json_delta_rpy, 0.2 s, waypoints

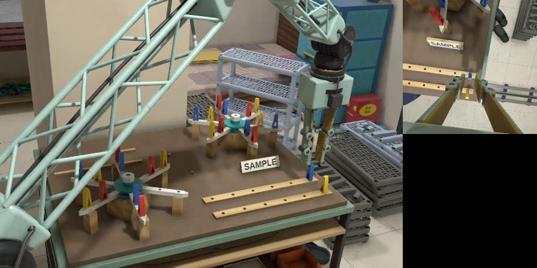R 418 -869 878, 0 0 -100, 0 -100 0, 32. Base. Camera -568 -77 1538, 82 -36 -45, -39 -92 5

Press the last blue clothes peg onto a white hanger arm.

{"arm": {"position": {"x": 0.0, "y": 0.0, "z": -15.0}}, "base": {"forward": 0.0, "left": -0.1, "turn_left": 0.0}}
